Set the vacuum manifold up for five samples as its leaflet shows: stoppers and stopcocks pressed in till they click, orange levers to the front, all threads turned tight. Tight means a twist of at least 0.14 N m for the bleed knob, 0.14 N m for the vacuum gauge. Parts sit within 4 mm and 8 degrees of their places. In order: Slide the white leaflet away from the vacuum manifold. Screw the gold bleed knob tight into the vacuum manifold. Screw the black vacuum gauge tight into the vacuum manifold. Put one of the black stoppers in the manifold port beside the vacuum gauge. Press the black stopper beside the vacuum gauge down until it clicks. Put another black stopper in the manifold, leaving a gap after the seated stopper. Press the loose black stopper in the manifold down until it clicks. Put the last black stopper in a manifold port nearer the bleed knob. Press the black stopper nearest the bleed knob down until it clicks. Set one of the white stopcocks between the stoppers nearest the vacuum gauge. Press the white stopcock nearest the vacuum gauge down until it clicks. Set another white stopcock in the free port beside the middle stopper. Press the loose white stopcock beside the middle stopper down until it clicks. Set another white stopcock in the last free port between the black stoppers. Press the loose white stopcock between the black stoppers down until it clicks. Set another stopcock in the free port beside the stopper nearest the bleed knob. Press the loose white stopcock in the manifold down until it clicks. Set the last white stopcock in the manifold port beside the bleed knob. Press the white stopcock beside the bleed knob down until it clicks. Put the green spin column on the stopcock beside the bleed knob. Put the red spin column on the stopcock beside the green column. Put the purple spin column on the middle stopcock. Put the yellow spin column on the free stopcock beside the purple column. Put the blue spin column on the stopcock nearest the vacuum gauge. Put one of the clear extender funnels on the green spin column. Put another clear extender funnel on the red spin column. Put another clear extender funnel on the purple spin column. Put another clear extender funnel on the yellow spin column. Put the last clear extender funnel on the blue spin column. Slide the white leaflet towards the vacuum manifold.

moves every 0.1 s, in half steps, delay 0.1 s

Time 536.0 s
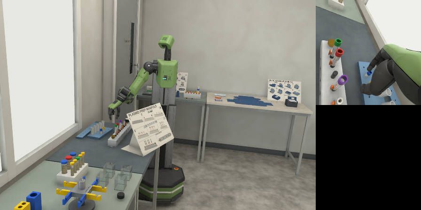C515 R417667764497600500421498439023t515520624i515574626m506543572r490540566e436644850

R438544517501530497500m500500502
R443544517501526497500
R451536515500520500500
R463528512500514500500
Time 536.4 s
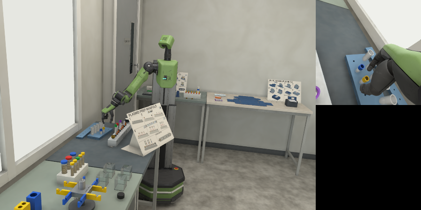C515 R405676767500600500410500457023t515520624i515574626m506543574r490540566e432642851

R479514508500508500500
hold
hold
hold
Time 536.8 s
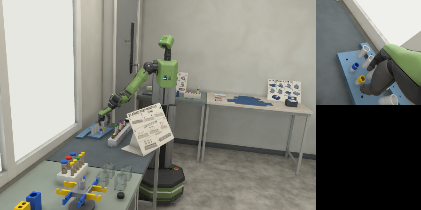C515 R401679768500600500408500461023t515520624i515574626m506543574r490540566e432642852

R500500500
hold
R500510500500498500500t500508500i500490500
R502524499500494500500t500512500i501487500
R503534501500494500500t500511500i501487500
R503530501500494500500t500506500
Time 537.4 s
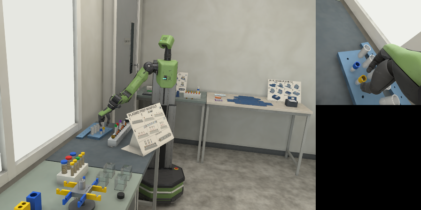C515 R401683768500600500409500459010t515529624i515564626m506543574r490540566e432643853

R501520502
R501510502500498500500t500501499i500495498
Rt501507498i502490497m500500498r500500498
Rt501513496i502486495m500500497r500500497
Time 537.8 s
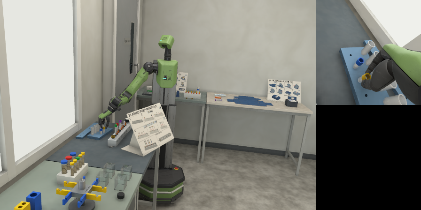C515 R401686769500600500410500457006t515530624i516559626m506543574r490540566e433644853

Rt501514496m500500497
Rt501515495i502487495m500500497r500500497
Rt502514496m500500497r500500497
Ri502486495m500500497
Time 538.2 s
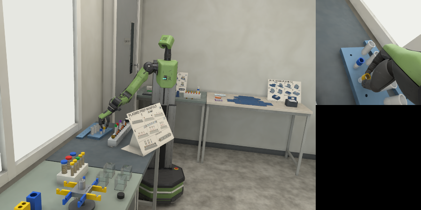C515 R401686769500600500410500457004t515532624i516559625m507543571r490540562e433644853

R502488499500502500500m500500497r500500497
R502468499500506500500
R511456498m500500497r500501497
R525454499500498500500
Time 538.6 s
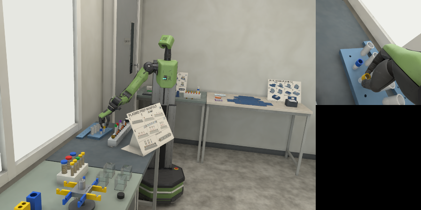C515 R401682768500600500409500459004t515531624i516558625m507544567r490540559e432643852

R547454501500490500500m500500497r500501498
R569450500500482500500
R583450500500476500500
R590452499502472499500m500501498r500502499
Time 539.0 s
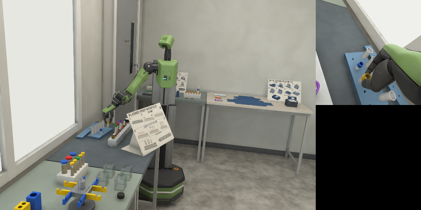C515 R413671768500600500413499451005t515531624i516558625m507544564r490542556e435645853

R587456498502470499500
R580462498500472500500
R564476500500476500500
R552490498500480500500
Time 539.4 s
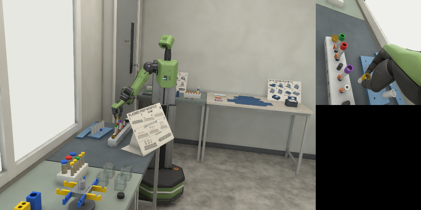C515 R430663768500600500425499434005t515531624i516558625m507545563r490543555e440647851

R536498498502486499500
hold
R506500499500498500500
hold
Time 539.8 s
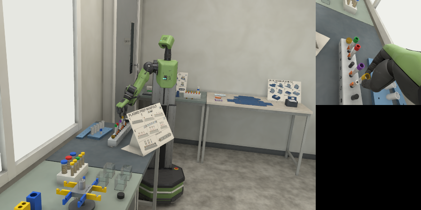C515 R436662768500600500431500427005t515531624i516558625m507545563r490544555e443649851

R500500500
R498502501
R498506501
R498510501
R500512500
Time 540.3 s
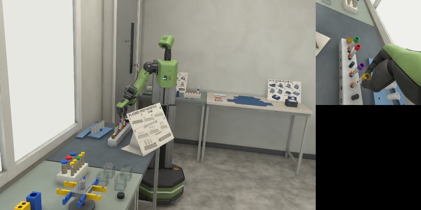C515 R435663768500600500431500427005t515531624i516558625m507545563r490544555e443649852

R500514500
R499514498
R499510498
hold
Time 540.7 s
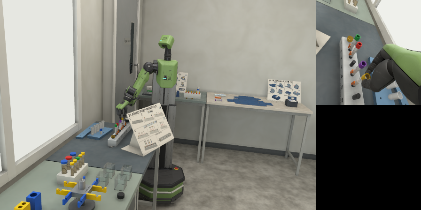C515 R435666768500600500431500427005t515531624i516558625m507545563r490544555e443650853

R500502500
hold
hold
Rt501507498i501493498
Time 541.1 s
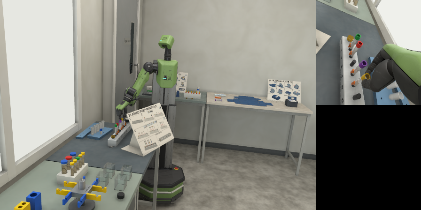C515 R435666768500600500431500427005t515531624i516558625m507545563r490544555e443650853

R502502499t500499500i500499500
Rt500498500i500501500
R500500500500500500500t500497500i500502500
R500492500t500497500i499504500
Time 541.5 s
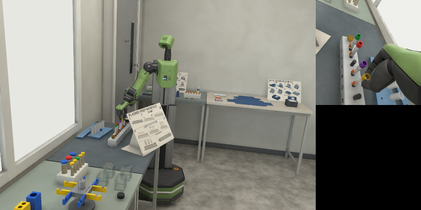C515 R435667768500600500431500427009t515529624i516560626m507545563r490544555e443650853

R497482499500502500500t500493500i499510500m500500502r500499502
R486466496498506501500t500492500i499512500m500497504r500499505
R467460491499512503500m500499507r500499505
R437484483499516505500i500505500m500500506r500499505
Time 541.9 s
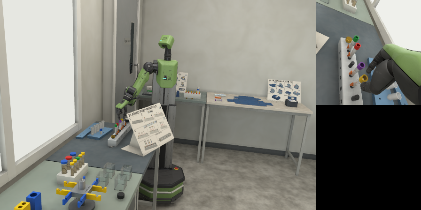C515 R433661768499600499429499430020t515522624i515571626m507543566r490542559e441647850

R413518476497516506500m499500506r500499505
R404542474494510510500m499500505r500499504
R405552476494504510500m500500502r500499503
R412556479494500510500m500501502r500499502
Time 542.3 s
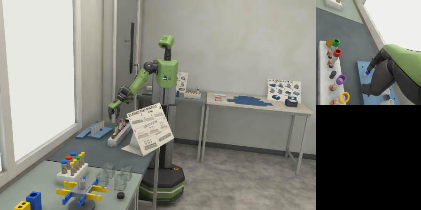C515 R415666762494600498423494436023t515520624i515574626m506543573r490541564e435643850

R420556481495498507500
R437550488497498506500
R458542492498498504500
R479524496
